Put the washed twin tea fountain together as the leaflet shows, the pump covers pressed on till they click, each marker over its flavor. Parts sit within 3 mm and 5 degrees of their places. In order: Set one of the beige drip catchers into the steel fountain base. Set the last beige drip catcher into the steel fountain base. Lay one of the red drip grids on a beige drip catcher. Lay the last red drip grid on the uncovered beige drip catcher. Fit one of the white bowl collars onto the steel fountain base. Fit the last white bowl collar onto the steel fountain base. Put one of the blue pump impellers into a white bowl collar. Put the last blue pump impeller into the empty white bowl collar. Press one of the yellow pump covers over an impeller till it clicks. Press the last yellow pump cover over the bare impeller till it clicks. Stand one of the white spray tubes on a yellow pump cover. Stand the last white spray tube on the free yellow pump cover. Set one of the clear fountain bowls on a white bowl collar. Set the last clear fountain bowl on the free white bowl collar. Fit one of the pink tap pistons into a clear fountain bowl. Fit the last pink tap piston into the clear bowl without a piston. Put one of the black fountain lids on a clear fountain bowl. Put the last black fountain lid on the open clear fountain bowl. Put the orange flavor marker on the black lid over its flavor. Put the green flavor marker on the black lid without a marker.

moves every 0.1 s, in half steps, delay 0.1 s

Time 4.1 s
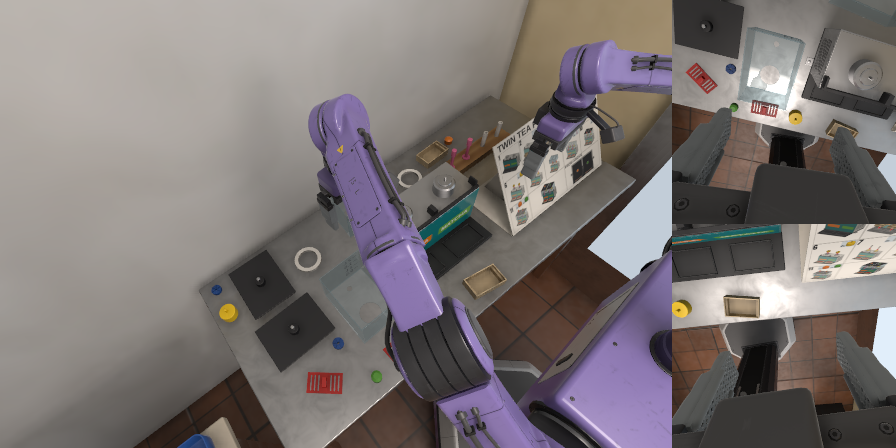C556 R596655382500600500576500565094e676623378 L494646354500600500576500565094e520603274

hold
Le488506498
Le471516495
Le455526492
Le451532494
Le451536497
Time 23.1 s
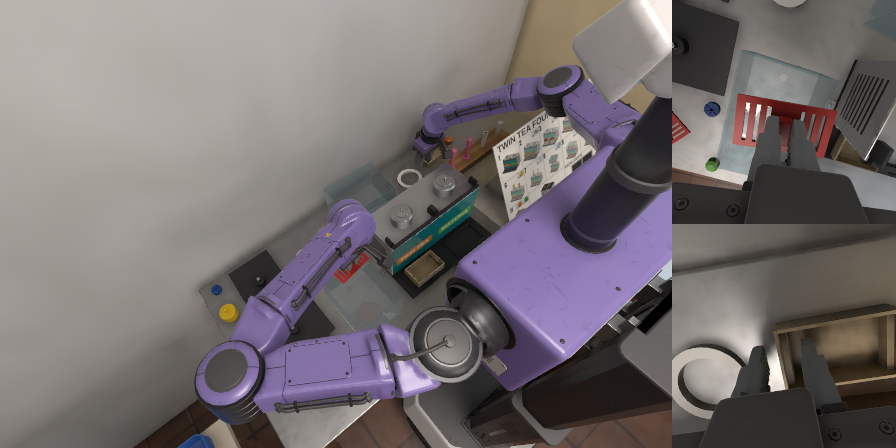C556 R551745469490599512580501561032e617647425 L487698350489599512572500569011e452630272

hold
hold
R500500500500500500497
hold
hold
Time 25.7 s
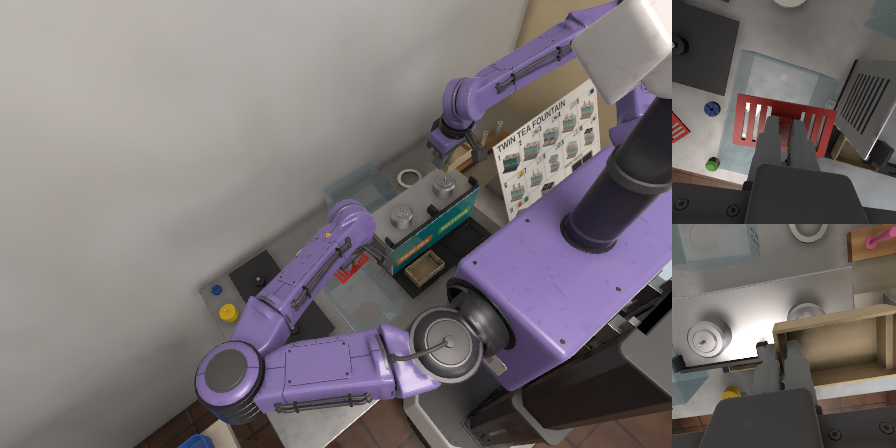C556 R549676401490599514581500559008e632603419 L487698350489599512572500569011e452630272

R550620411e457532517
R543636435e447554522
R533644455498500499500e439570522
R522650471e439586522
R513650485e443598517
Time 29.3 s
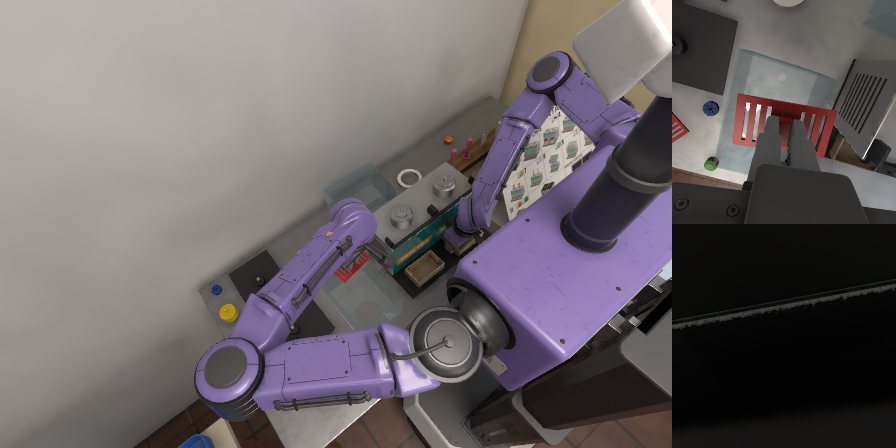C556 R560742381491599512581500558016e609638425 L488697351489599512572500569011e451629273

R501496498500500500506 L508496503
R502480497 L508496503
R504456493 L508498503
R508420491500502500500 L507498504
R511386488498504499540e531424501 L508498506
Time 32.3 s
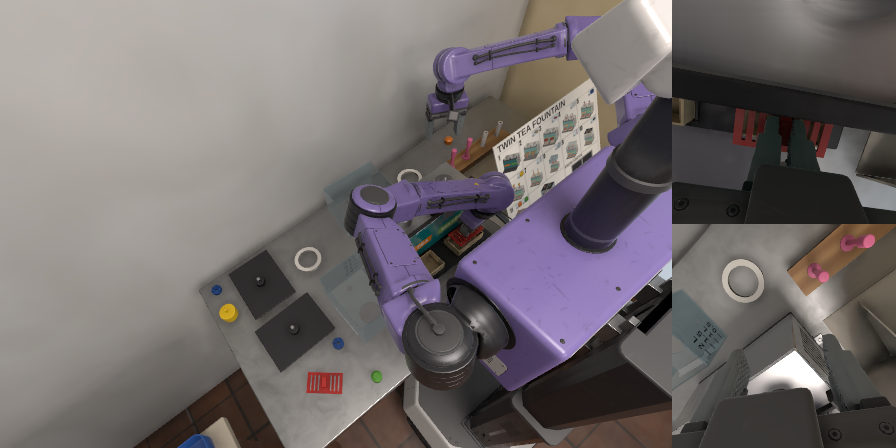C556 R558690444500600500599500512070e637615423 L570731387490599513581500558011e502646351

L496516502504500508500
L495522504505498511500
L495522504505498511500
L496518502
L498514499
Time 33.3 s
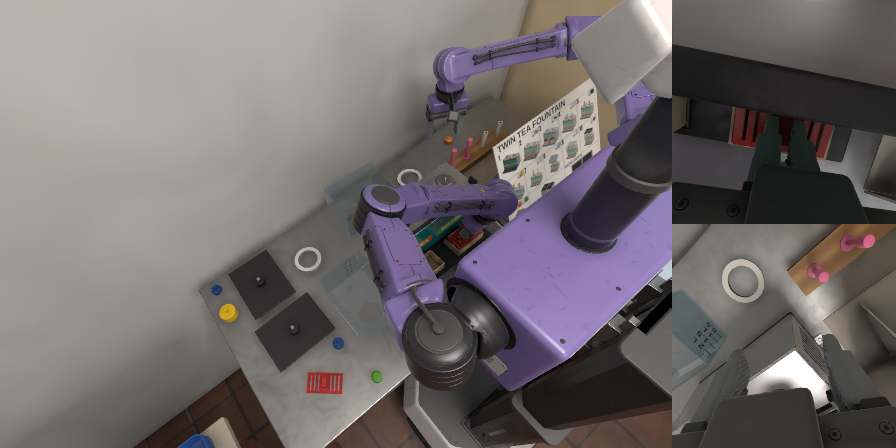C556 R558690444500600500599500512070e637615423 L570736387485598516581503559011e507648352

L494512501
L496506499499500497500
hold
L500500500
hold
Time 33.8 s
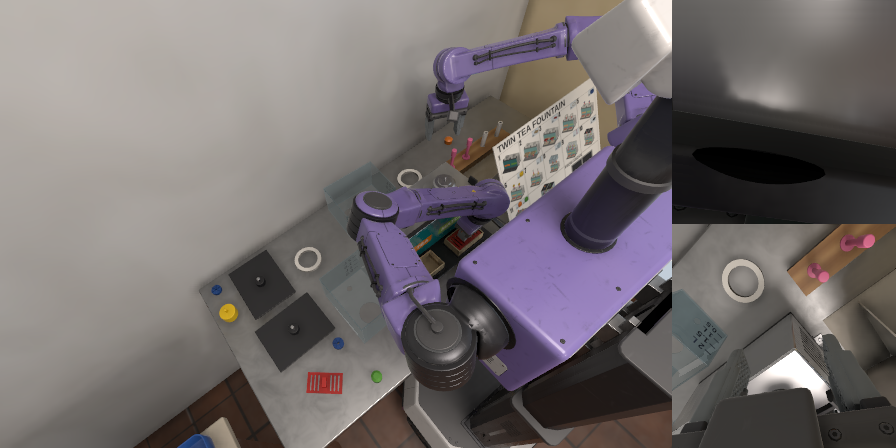C556 R558690444500600500599500512070e637615423 L569738387491599513581500559011e503650350

hold
L500500500500500500508
hold
L500498500500500500509
L501482498
L502458494
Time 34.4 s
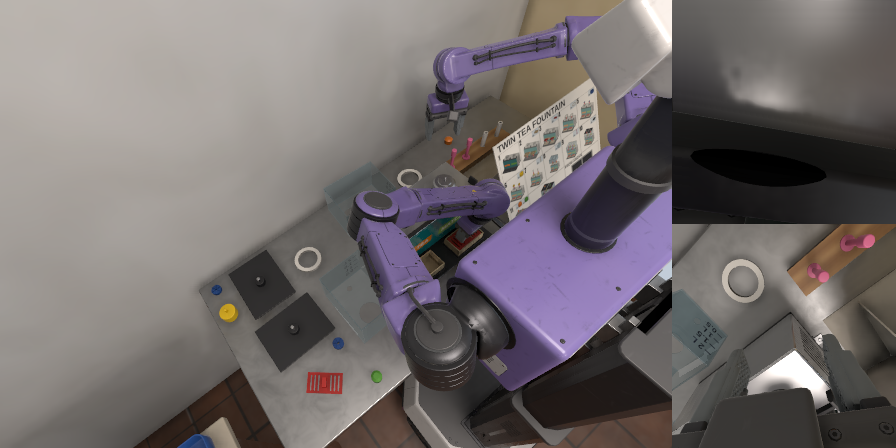C556 R558690444500600500599500512070e637615423 L569738387491599513581500559028e504650350

L502418489500502500500e479452503
L499386483500504500506e468432500
L480362479500506500500e452422492
Re500500500 L453358476500506500500e434412480
L419370474500508500500e411416460
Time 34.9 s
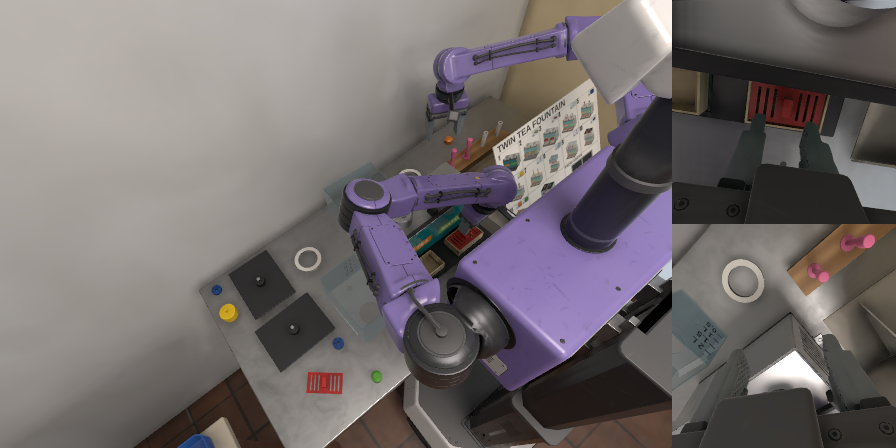C556 R558690444500600500599500512070e637615423 L569720385491599513582500557034e499640350

L392390471499510502500e391432439
L369414470499512502500e383450419
L355438468497514501500e379470400
L348460465497518501500e379494383
L343478462499520502500e387508367
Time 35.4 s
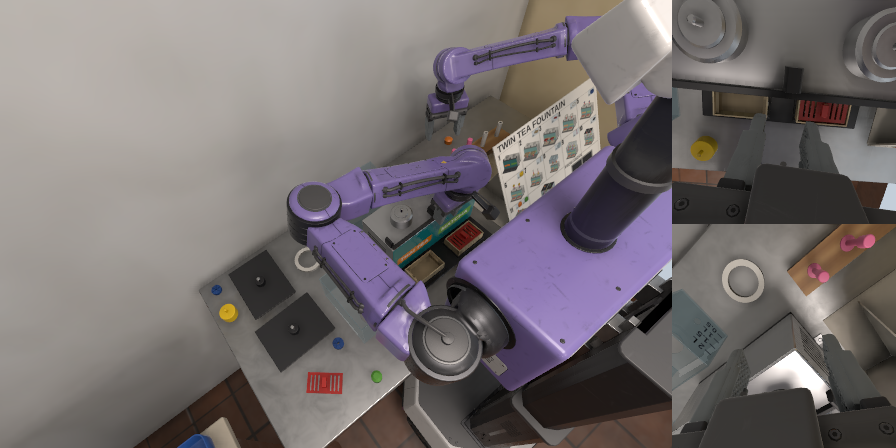C556 R558690444499600500599500512070e637616423 L549698380492599514586499552034e475626336

L343492455499524502500e401522354
L342506452499524502500e416528342
L345514447499526502500e434532336
L347524441499528502500e454534332
L353532432499528502500e473534325
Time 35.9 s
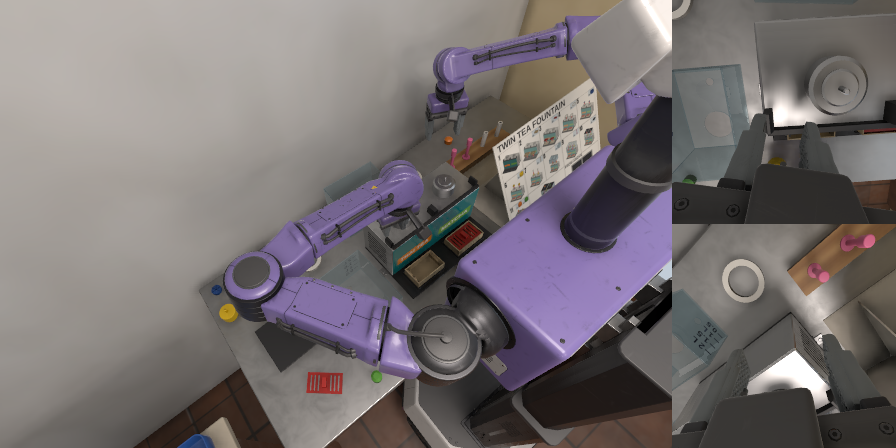C556 R557690444499600500599500512070e637615423 L512695370495599516594499535034e454630304

L357538426499528502500e491526330
L365546414499526502500e509520335
L372550407499526502500e525516341
L383554398499524502500
L396556389499522502500
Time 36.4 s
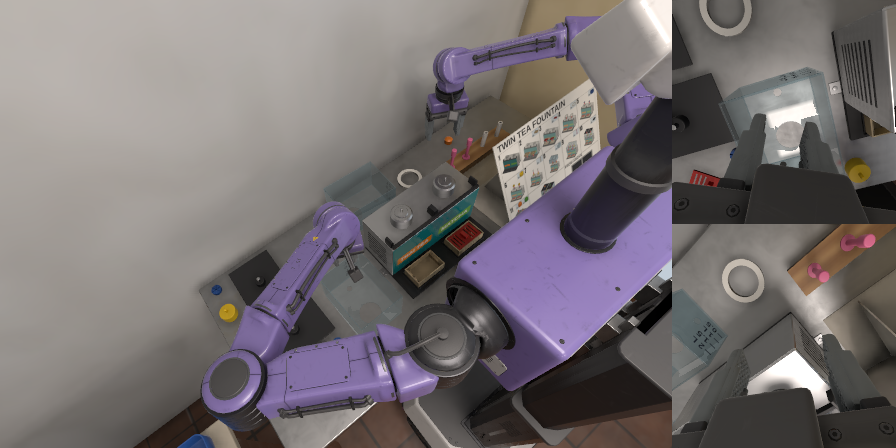C556 R557690444500600500599500512070e637615423 L482703353498599516599499515034e452636267

L413560379499518502500
L425562371499516502500
L445564362499514502500
L462564356499512502500
L482562351499510502500
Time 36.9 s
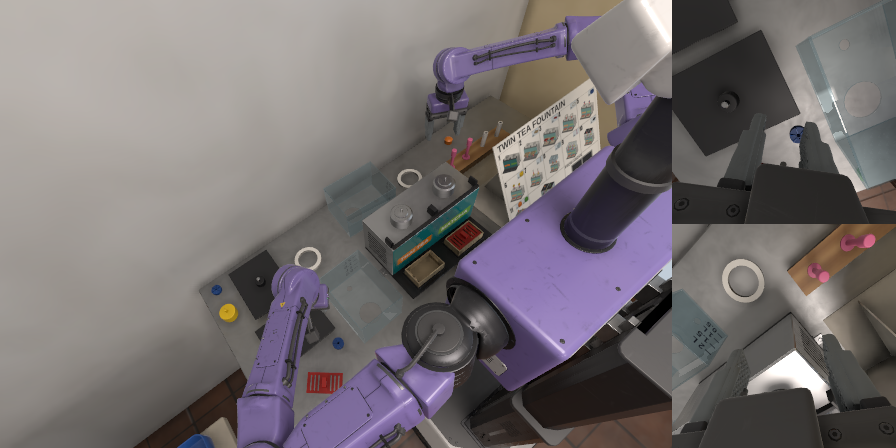C556 R557690444500600500599500512070e637615423 L463716327500599516600500501034e466635238

L498558352499508502500
L514550365500506500500
L523540383500504500500
L524528415
L518518445
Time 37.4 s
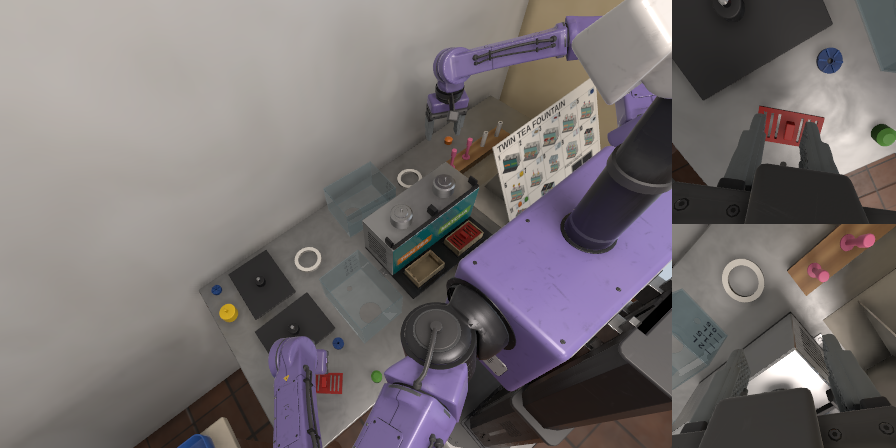C556 R558690444500600500599500512070e637615423 L462728296501599516600500495034e486629220

L509508472
hold
hold
hold
L502514501
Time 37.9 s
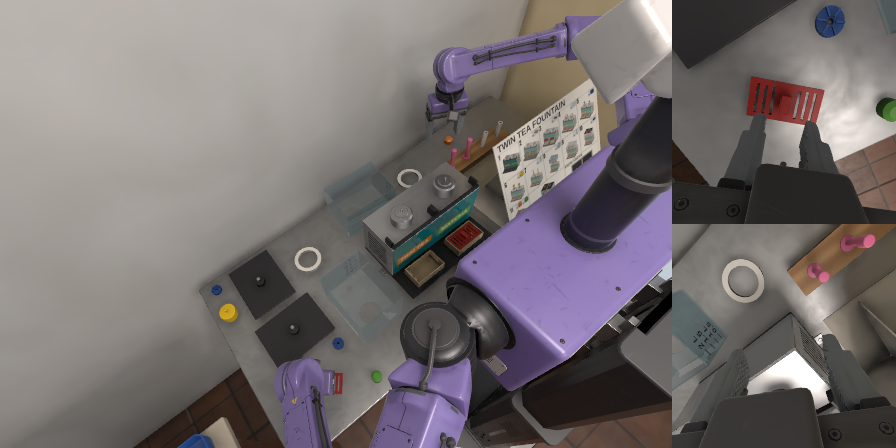C556 R557690444500600500599500512070e637615423 L465731288501599516600500495034e492627217

L502530504498502499500
L503550507
L501560510
L501560510
L502550508
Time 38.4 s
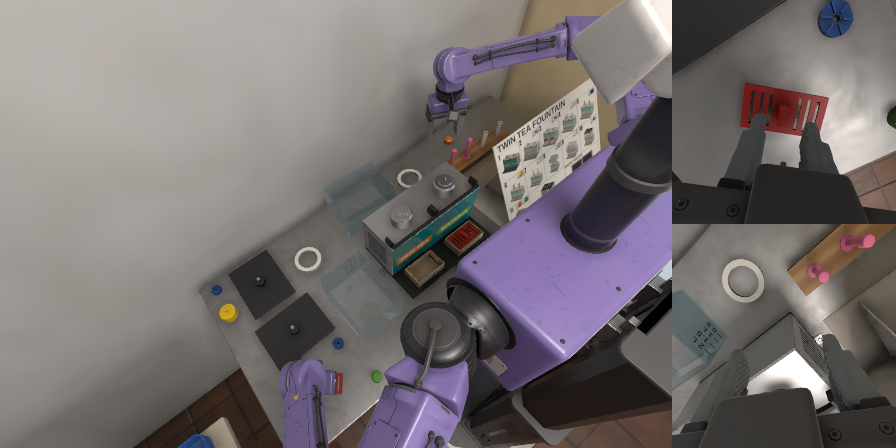C556 R557690444500600500599500512070e637615423 L465739290502599515600499494034e486630220

L501534506
L501522503
hold
L500504500
hold
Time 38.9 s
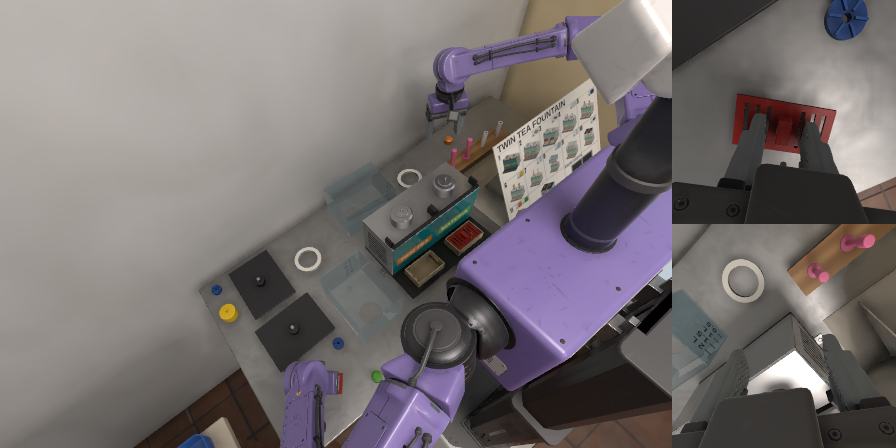C556 R558690444500600500599500512070e637615423 L465746291501599515600499494034e480633224

L500500500499500502474
hold
L500502500
hold
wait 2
R487512506500504500524 L500484500
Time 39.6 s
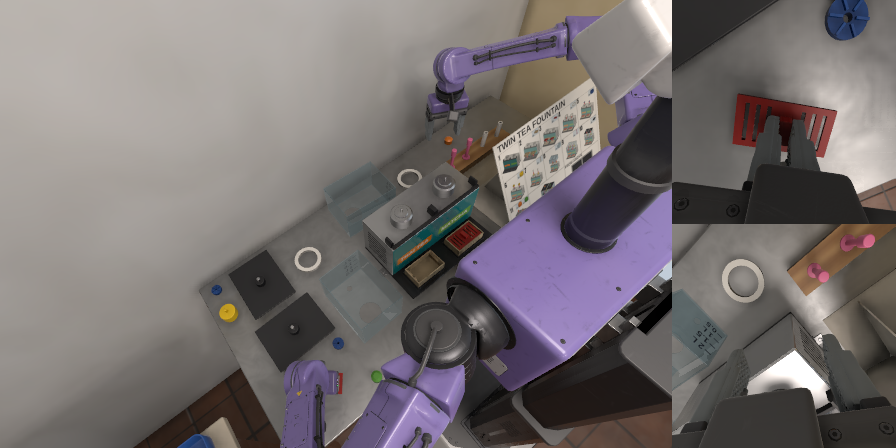C556 R558690444500600500599500512070e637615423 L465746291501599515600500494011e480633224

R473526511498510499500 L498464506
R451548520497526498500 L490446532
R433564528494544501500 L479436563
R428570529492562502500 L470424598
R434568526491572503500e425534505 L466414619
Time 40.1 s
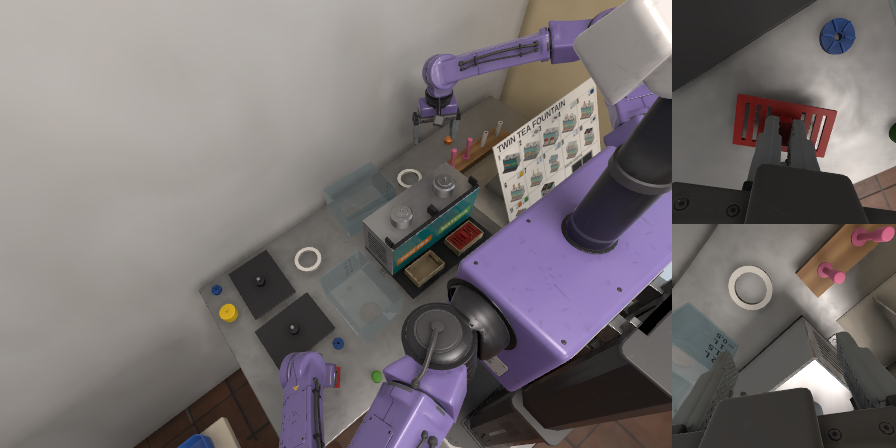C556 R551697446500600498600500499094e627617424 L464738295501599515600500494011e481632223

R448566520494578501500e437534501 L472406631
R461568515500580500500e448532499 L481402632
R472576513507580497500 L493398633
R481586511509576497500 L501398631
R487596508509564497500 L517396629501496498500
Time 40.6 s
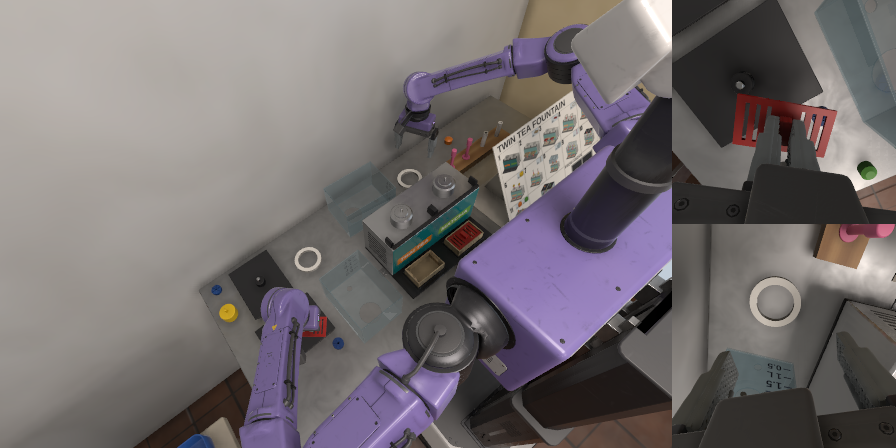C556 R539712451498600495583499445094e612624425 L458718323501599515600500494011e467635236

R494598506507550497500e458544494 L534398626501494498500
R498580503504532498500e473544494 L555400619502490501500
R500556500503518499500 L578404610502486501500
R500528500 L601414597502482501500e465478614
L620426583500476500500e474474622
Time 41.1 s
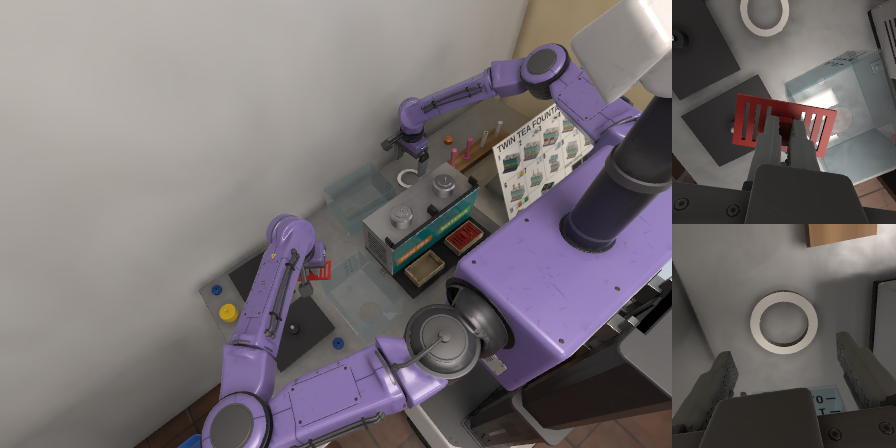C556 R537731452500600500559500419094e603632423 L466696350500599515600500499011e455633259

L637444565500472500500e482468623
L650458550501468498500e492462623
R502498501 L658476534501466498500e505458629
L662492520501464498500e520454636
L664508511501462498500e532456642
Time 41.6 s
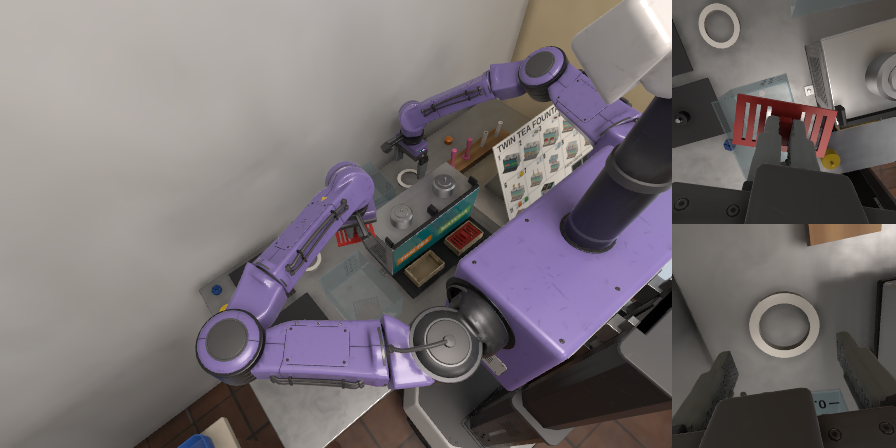C556 R537732452500600501558500419094e603633423 L496683364496599515598501520011e451626286

L662524503501462498500e549464649
L653544494501466498500e562476645
L638560492501470498500e570490633
L600580490499476497500e558518604
L563598492499480497500e544544575
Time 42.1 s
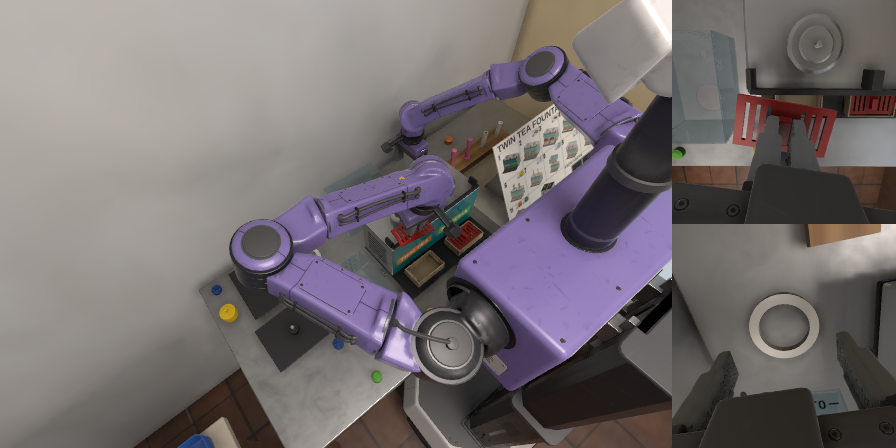C556 R538732452500600501558500419094e603633423 L530689365492599514589501545011e462618318

L527626496499484497500e525574548
L508646498501486498500e512592532
Re497498501 L500648500501488498500e510598521
L499634497501492498500e511590512
L499604497501494498500
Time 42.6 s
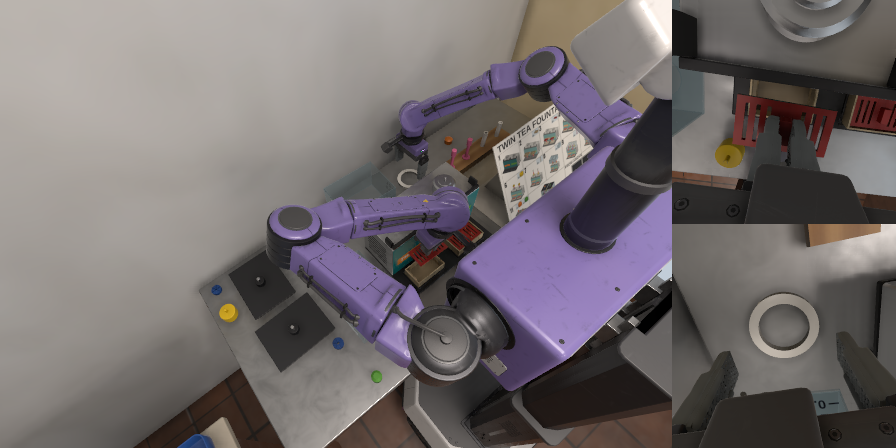C556 R537732452500600501558500419094e603633423 L538716364491599512583501556011e469632331

L498570499
L498536499
hold
hold
hold
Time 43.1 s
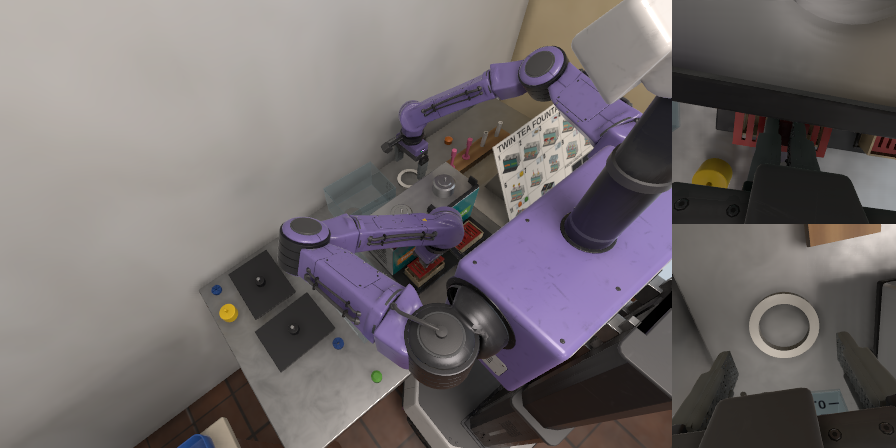C556 R538732452500600501558500419094e603633423 L538730364491599512581500558011e471642332

R500514500 L499508502504500501500
R502530501497500501500 L499516502510500499500
R503552499 L498524503513500499500
R502562501 L498524503513500499500
R500560500 L501520503
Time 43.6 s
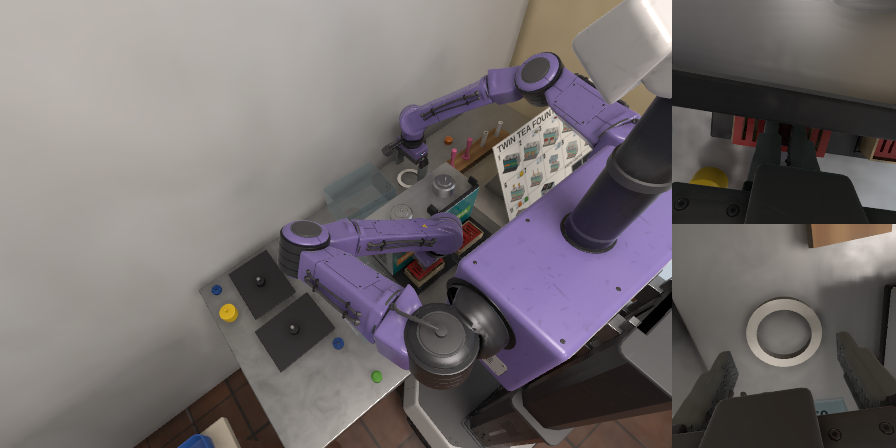C556 R538738452500600499558499419094e602636423 L538733365491598518581497558011e471643331

R500550500 L500514500
R500536500e492532494 L501508496
R501524498 L499504490
R500512500 L498506492491500499500
R500504500500500500483 L499510497484500499500e505506503
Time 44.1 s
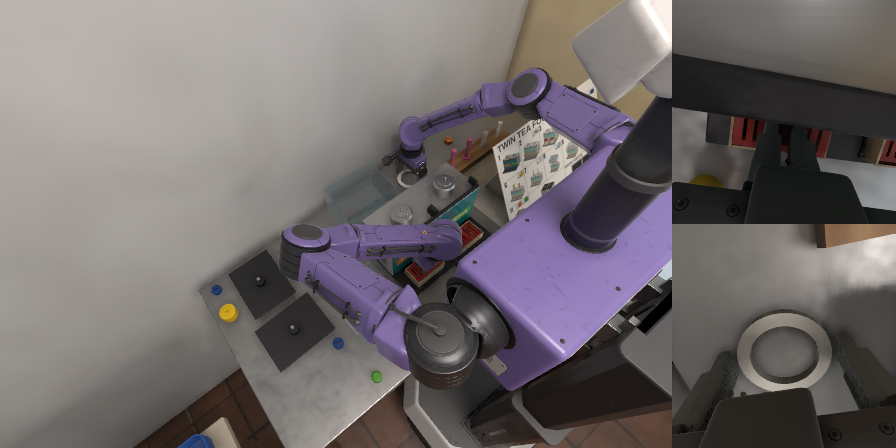C556 R538747452500600499558499419094e599644421 L538736364491598520581496558011e471645331

L501512503484500499500
L501512503
hold
hold
R500502500500500500493
R500502500500500500504
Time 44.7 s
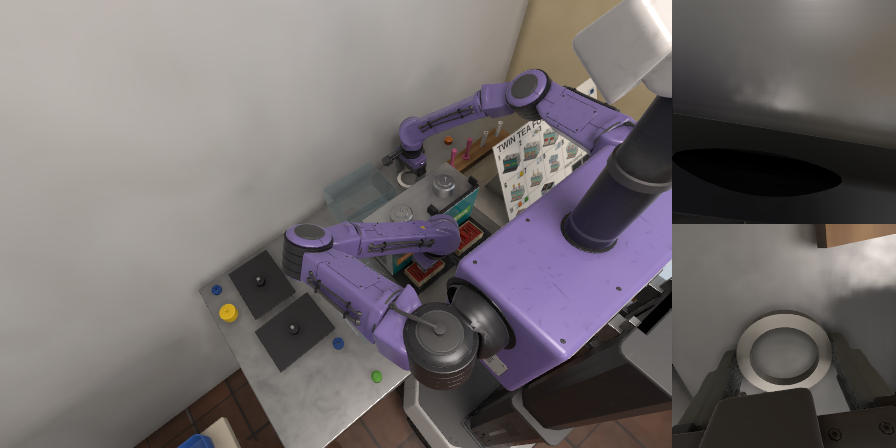C556 R538748452500600499558499419083e598644421 L538738364492599512581500558011e472646331

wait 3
R500482500 L499502502500500500508
R500456500
R500412500500494500500e528440516
R502376494500484500500e541418518 Le500502500
R508350484500468500500e552404516
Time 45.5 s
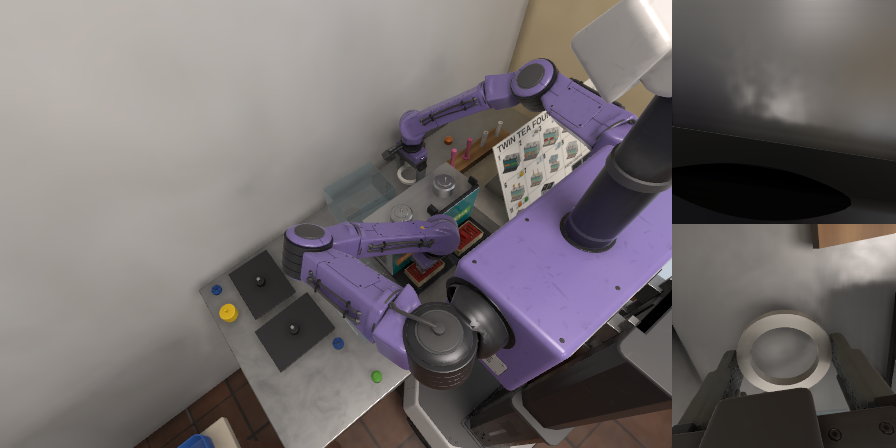C556 R538739452500600499560500420083e600639422 L537738364492599512581500558019e472647331

R513340473500452500500e558402510 L501496498500500500509
R518344459498434499500e565410503 L502480497
R522352445498422499500e572420497 L503460495
R529366428498416499500e574434494 L504422491
R536382411498414499500e576444491 L502390487500500500540
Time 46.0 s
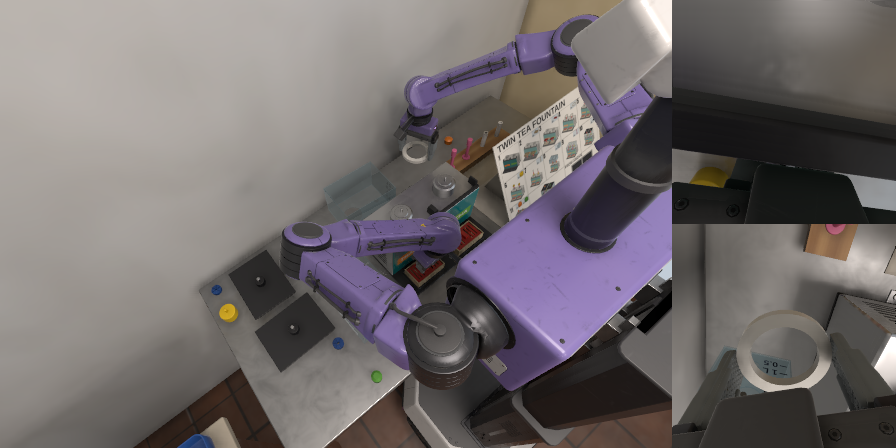C556 R541705445499600500588501452083e614619424 L538734364492599512581500558028e471645331

R544406385498420499500e573456489 L488364485500500500540
R549432366499430497500e567464487 L468358483497500501536
R548466364499448497500e553476490 L436368488
R543490375498464499500e537484491 L407384495496500499500
R533506404498480499500e522494496 L379412505497500498500
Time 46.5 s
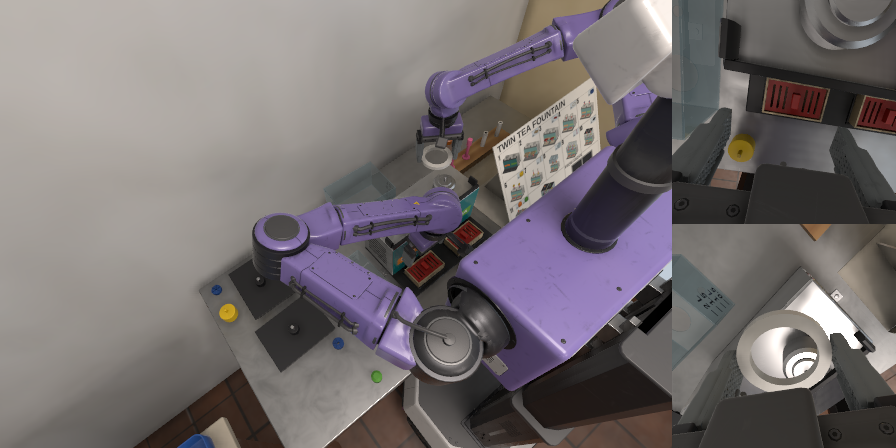C556 R551689419500600500600500502083e630609422 L532706361492599512581500558094e464627324

R522510435498488499500 L359438516495500497500
R511508466 L349466524495500497500e458508380
L346486532494500498500e471518403
L347504534492500497500e480526426
L347516537492500497500e487526448
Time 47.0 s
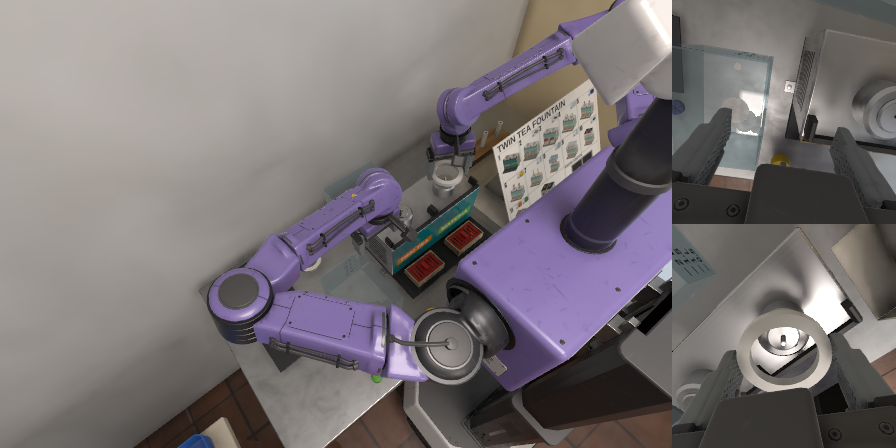C556 R554690408500600500600500510083e633608421 L501695365495599509582500558094e453623298

L349530538492498494500e493526471
L352542541493498496500e498528496
L358558542493500496500e499534512
R500500500 L368574542494500498500e500542524
L382596539496500499500
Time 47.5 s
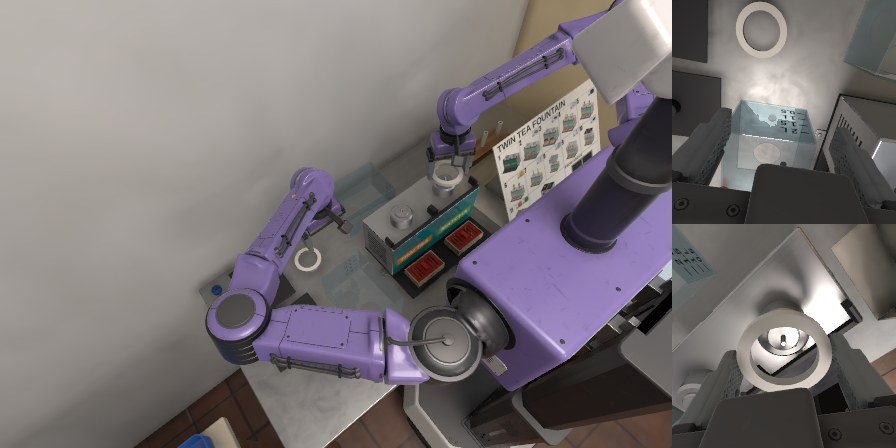C556 R554690408500600500600500510083e633608421 L469703374499600502582499558094e452629292

L400612534
L428618524498500499500
L454610515
L478586507e510544524
L491560503
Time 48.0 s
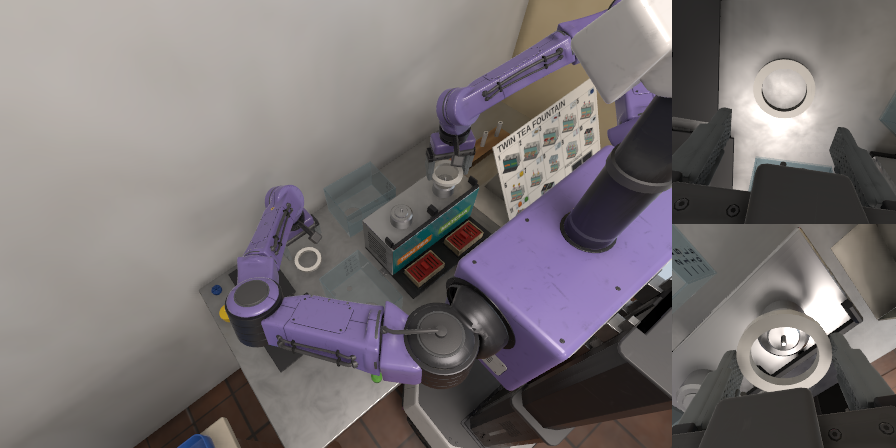C556 R554691408500600500600500510083e633608421 L452726380501600500582500558094e454639301

L497532501
L500514500
hold
hold
hold
R500506500 L502514501
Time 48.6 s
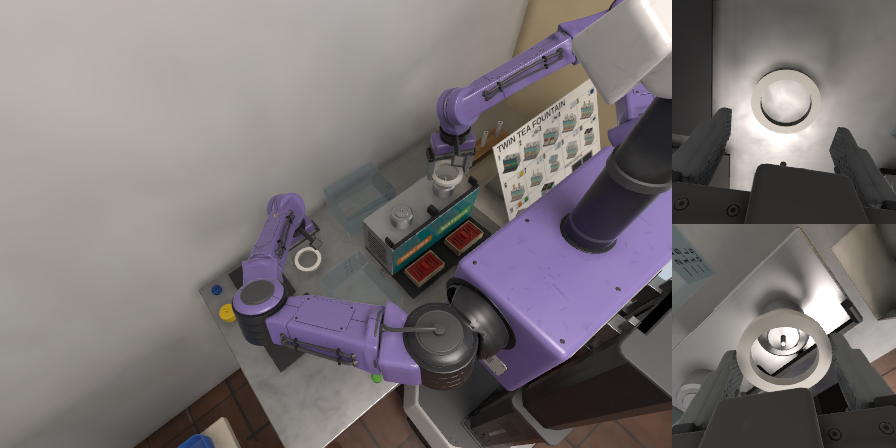C556 R554690408500600500600500510083e633608421 L451732380500600500582500558094e454644303

R499516502 L501530503
R499534502 L502550504
R499548504501500498500 L499562504
R499556502 L501560503
R500558500e483528510 L500552500e512530515
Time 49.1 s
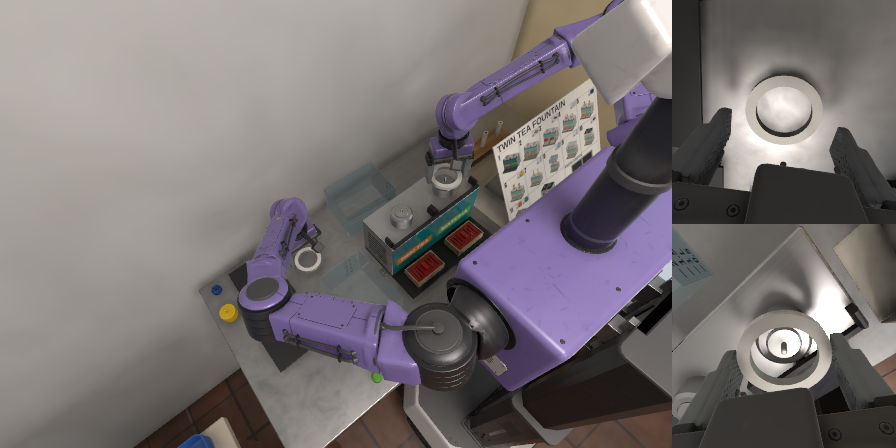C556 R554695408500600500600500510083e631610422 L451739381500600500582500558094e456647305

R500552500 L500536500e509524508
R501544498 L498524499
R500530500 L500512500
R500520500
R500510500
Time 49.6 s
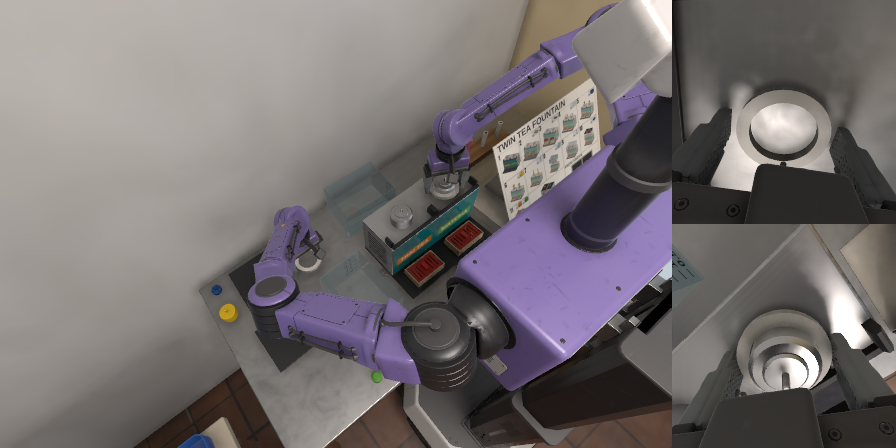C556 R554706408501600500600499510083e628615424 L451747381500600500582500558094e458651307

hold
hold
L500500500499500502483
hold
hold
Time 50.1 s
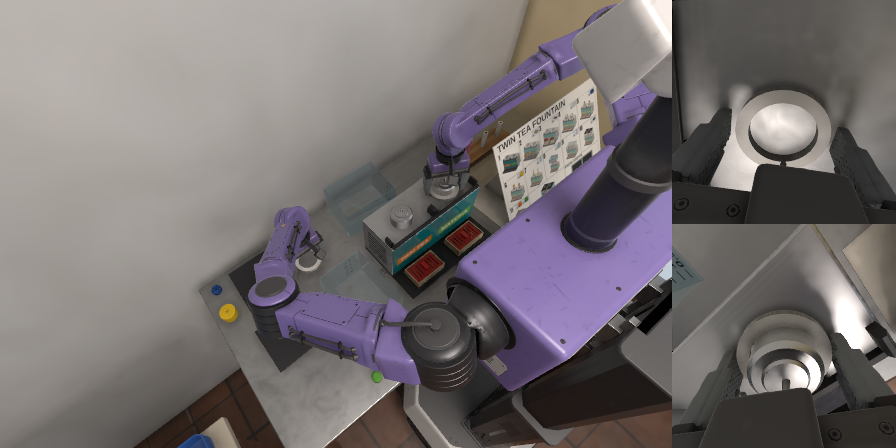C556 R554707409500600500600500510083e627615424 L451747381500600500582500558094e458651308

hold
hold
L500500500500500500493
L500500500500500500504
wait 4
R500500500498500499510 L500482500
R500500500498500499508 L503458499
L512418501
L527388499e480448469
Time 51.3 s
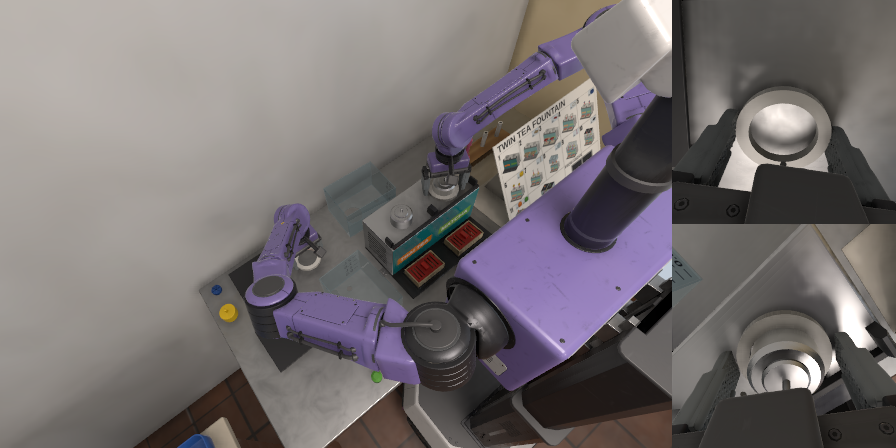C556 R554708409501600499600499509091e627615424 L451745381499600500582501558083e457650307

L552366498e481440468
R503496499500500500503 L572362497e485436476
R500482500 L589364500e490434486
R502462501e508496496 L602372499e497438498
R499436502e518472491 L615380500e503442509
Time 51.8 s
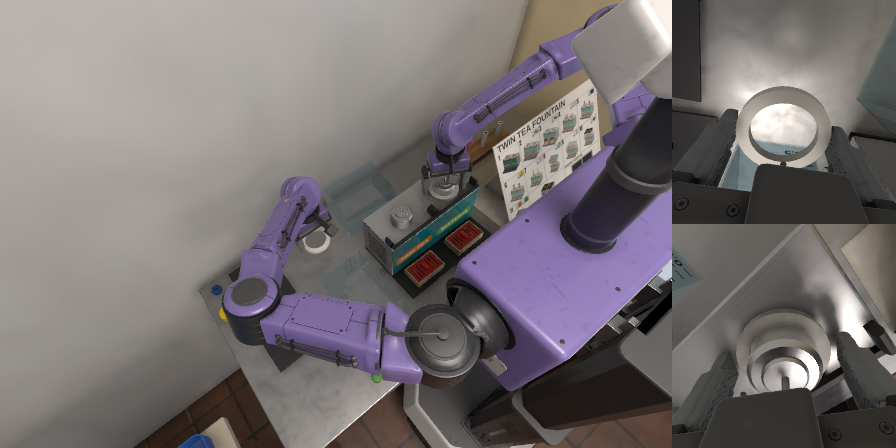C556 R554706408501600499600499510094e628615424 L465715381499600501581500558083e453636301

R502422508e522464488 L624390501e509444523
R505430532e529472488 L635404504e516446537
R508448563497498501483 L643418506e523450552
R514468605 L651436512e531450564
R516480634497496501500 L655454517e541458578
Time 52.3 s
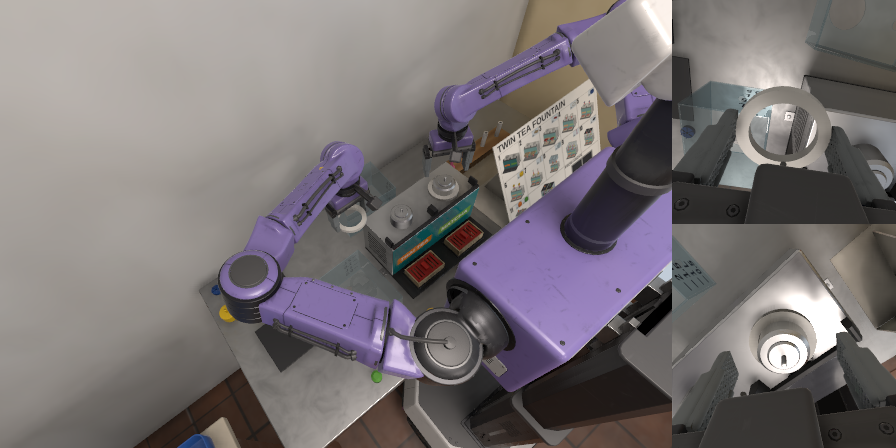C556 R555692415501600499599499510094e633610422 L492693381499600500581501558083e455624306

R516488638502498501500 L646476519e546470582
R511494623504498501500 L629496516
R506498591 L593506512501500498500
R502500559504498501500 L559510508
R499502531 L530508506
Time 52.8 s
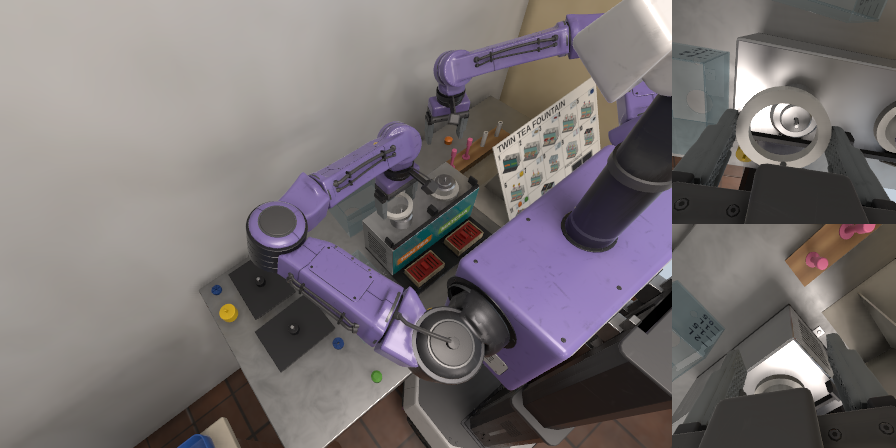C556 R558690441500600499599500512077e636613422 L520690385499600500581501558083e465618323

hold
hold
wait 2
L497506501
L497516501
L499532502e498526506
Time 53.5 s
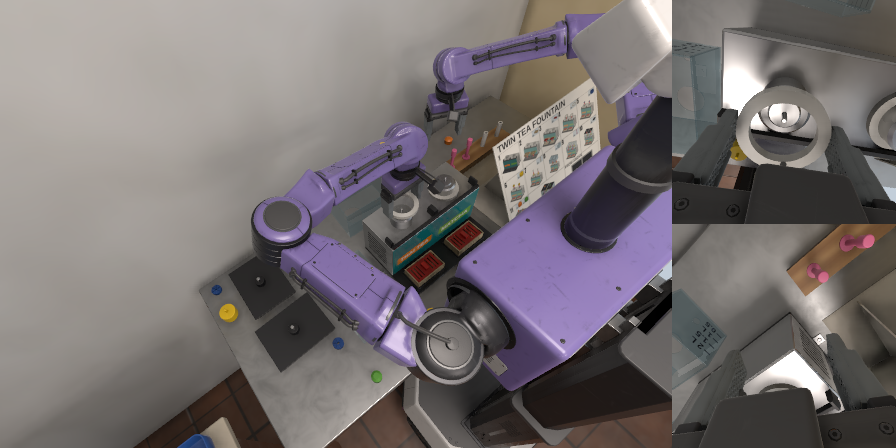C556 R558690444500600500599500512077e636614423 L523691385499600500581500558083e467618325

L499546502
L500556500
L500558500501500498500
L501554498
L500544500e501528506
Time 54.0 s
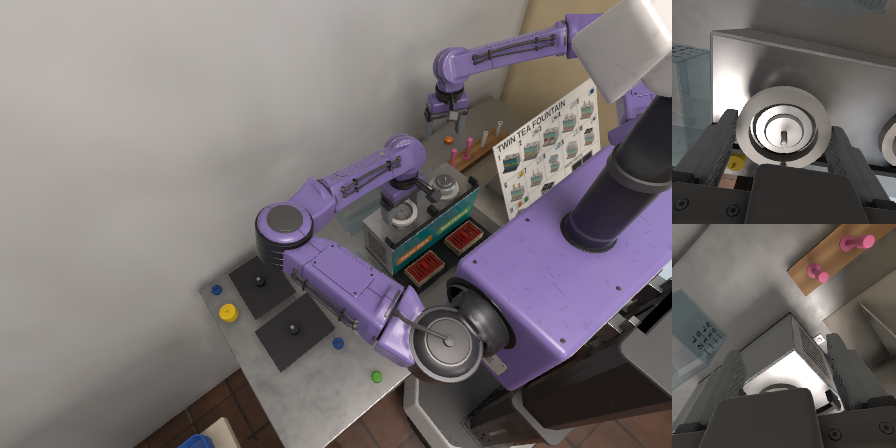C556 R558690444500600500599500512077e636614423 L522701386500600500581500558083e467623327

L500532500e499520502
L500520500e501518503
R500498500
hold
hold
